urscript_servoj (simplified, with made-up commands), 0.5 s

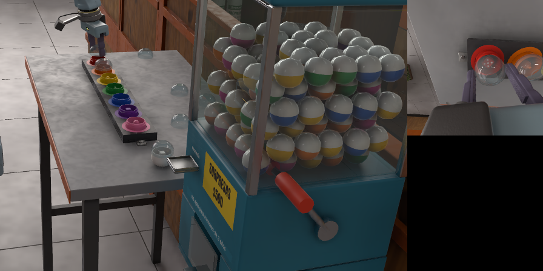R joints -50 48 -7 86 -11 47 18, 492 431 65, 13 3 -99, 26 -97 1, 50. Torso joints 541. Base. Camera 111 -1442 703, 34 83 -43, 94 -34 8
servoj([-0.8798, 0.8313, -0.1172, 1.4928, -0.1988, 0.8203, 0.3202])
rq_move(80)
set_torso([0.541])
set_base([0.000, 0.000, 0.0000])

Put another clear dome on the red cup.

servoj([-0.8782, 0.8559, -0.1149, 1.4965, -0.1895, 0.7880, 0.3307])
rq_move(89)
set_base([0.000, 0.000, -0.0001])
